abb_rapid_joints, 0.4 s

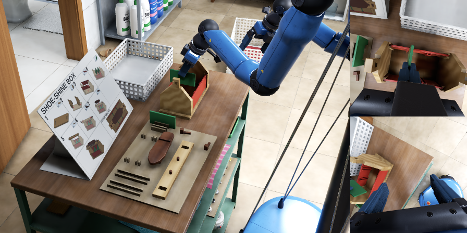R joints -5 -18 134 0 -91 -136, 398 -186 201, 42 4 -91, -56 -78 -29, 94. L joints -24 14 91 -15 -85 35, 573 62 153, 41 10 -91, 23 -97 0, 5. Torso joints 831. Base. Camera -273 1386 1152, 44 -66 -61, -83 -56 1
T_ROB_R: MoveAbsJ [-5.2,-18.1,133.8,0.2,-90.8,-136.1], vmax, fine, tool0;
T_ROB_R: g_MoveTo 94.0;
T_ROB_L: MoveAbsJ [-23.6,13.8,90.9,-14.9,-84.5,35.5], vmax, fine, tool0;
T_ROB_L: g_MoveTo 4.9;
Set_torso [831.4];
Set_base [0.0,0.0,0.0];

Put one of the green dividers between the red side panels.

T_ROB_L: MoveAbsJ [-23.4,13.2,88.9,-14.7,-81.9,36.1], vmax, fine, tool0;
T_ROB_L: g_MoveTo 0.0;
Set_base [0.1,0.0,0.0];
